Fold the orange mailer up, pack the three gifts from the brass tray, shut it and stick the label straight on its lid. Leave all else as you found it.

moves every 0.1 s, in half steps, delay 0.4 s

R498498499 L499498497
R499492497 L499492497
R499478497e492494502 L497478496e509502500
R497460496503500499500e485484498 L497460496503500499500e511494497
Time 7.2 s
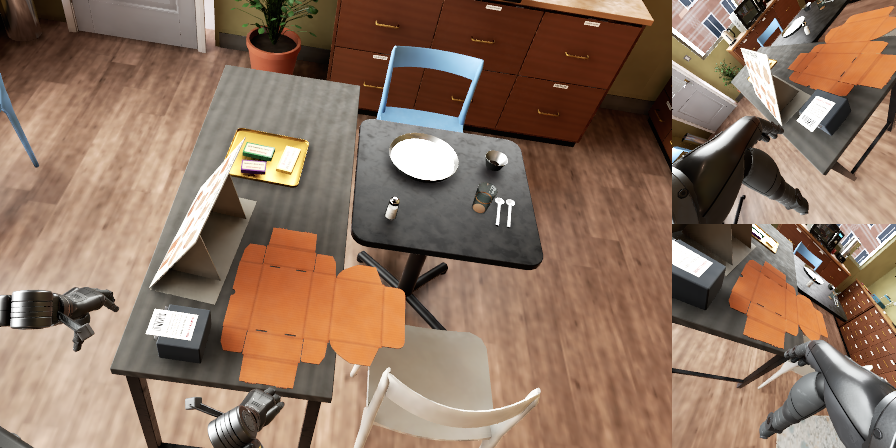C547 R491811385500600500543500590096t515488623i521606624m504606625r487607622l472604602e523797304 L400788424500600500458500409096t515512623i521394624m504394625r487393622l472396602e316768407

R497446496e482470499 L498448495e513482493
R497442496e482466504 L498442495e516476493
R498446499e485464503 L499446497e516474493
R500454500e485464498 L499454502e509472491
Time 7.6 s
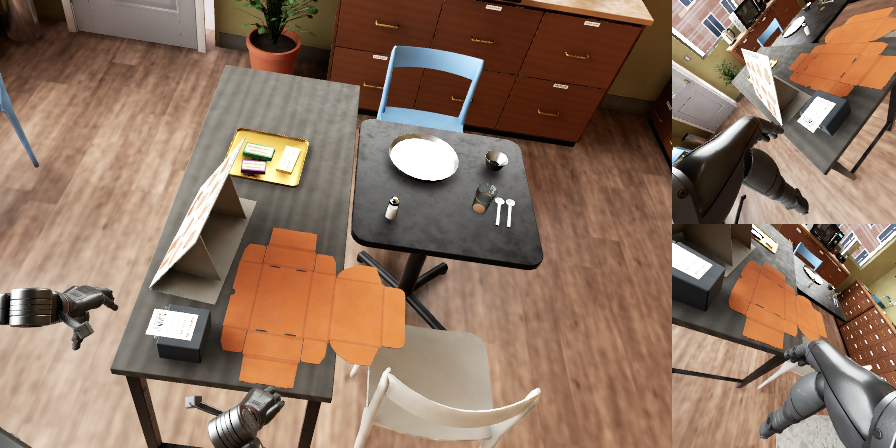C547 R491807385500600501543499590096t515488623i521606624m504606625r487607622l472604602e521795304 L400783424500600501457501409096t515512623i521394624m504394625r487393622l472396602e318768407

R500460500e487464495 L499462502e506472490
R500458500e487462495 L500456500e506468490
R499456497e488462498 L499454497e508468491
R499458497e487466499 L499458497e508474493
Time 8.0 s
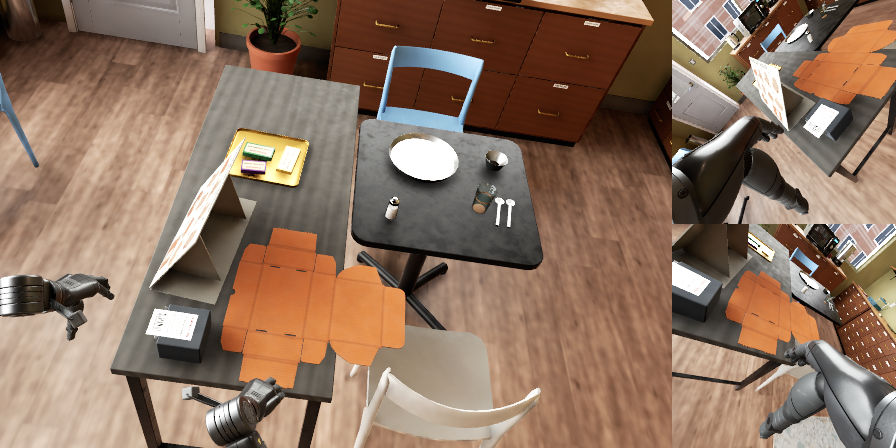C547 R491797384500600501543499591096t515488623i521606624m504606625r487607622l472604602e519789304 L400773424500600501458501409096t515512623i521394624m504394625r487393622l472396602e320763406

R500460500e486468501 L500462500e511476492
R500466500498500499500e485472498 L500466500e511480492
R498476499e486478497 L500476500497500501500e508486493
Re489494499 Le509500496
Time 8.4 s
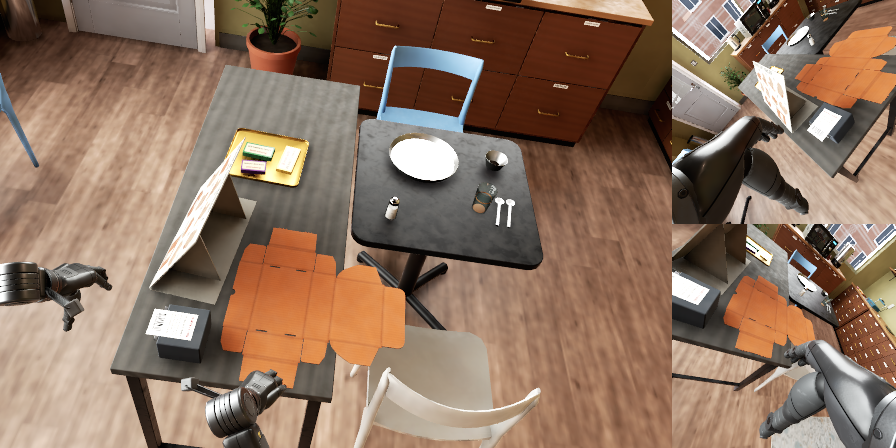C547 R491787384500600501543499590096t515488623i521606624m504606625r487607622l472604602e515780303 L400763424500600501458501409096t515512623i521394624m504394625r487393622l472396602e322755403

R498498499
hold
L500494500
hold
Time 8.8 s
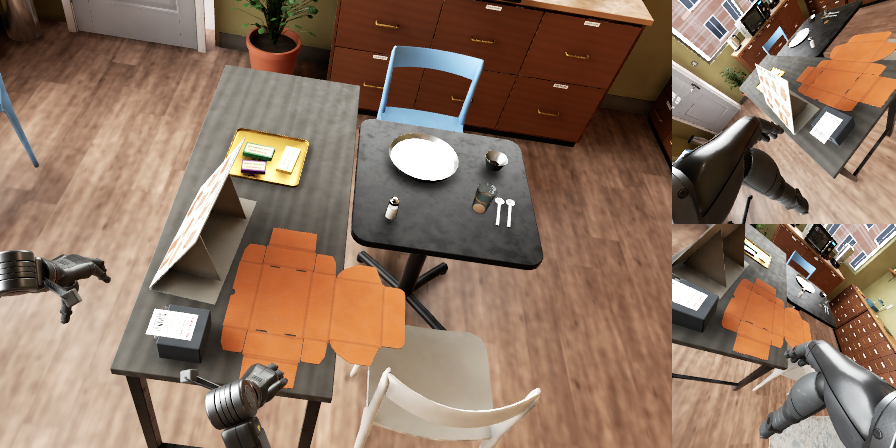C547 R491782385500600500543500590096t515488623i521606624m504606625r487607622l472604602e512776303 L400759424500600500458500409096t515512623i521394624m504394625r487393622l472396602e323753402

R500496496 L501496494t500498501i500502501m500503500r500503500l500502501
R509492491502496501500 L516496484498502499500t500492501i500508501m500508500r500508500l500506503e510490503
R522486485503490502500 L537496470494502499500t500489501i500511501m500512500r500512500l500508504e519474506
R541476475507484504500 L568496449489504499500t500488500i500513500m500512500r500512500e538452510
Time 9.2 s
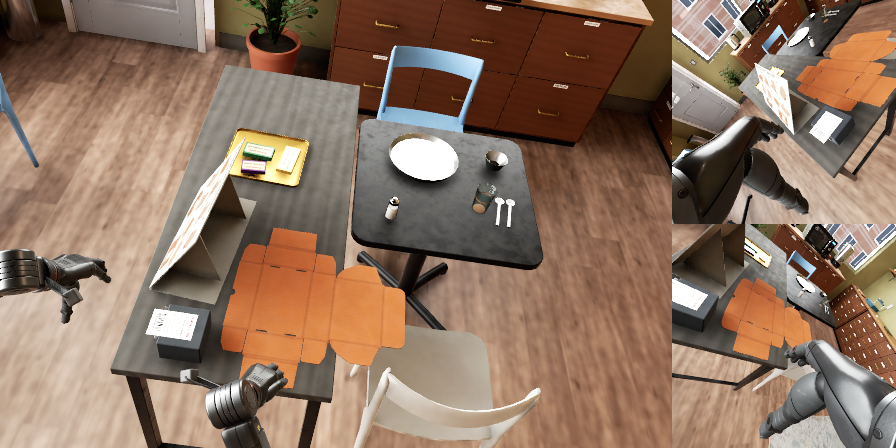C547 R491783385500600500543500590096t515488623i521606624m504606625r487607622l472604602e512776303 L400759424500600500458500409096t515512623i521394624m504394625r487393622l472396602e324753402

R556470465509478505500 L591496432485506498500t500488500i500511500m500512500r500512500l500504502e554432510
R564466460511474504500 L603496423483506497500t500487500i500512500m500512500r500512500l501507503e571440508
R564466460511474504500 L604496421481506496500t500486500i500512500m500512500r500512500l501512503e592464504
R559468464510476503500 L597498426481506496500t500498500i500502500m500504500r500506500e597486499
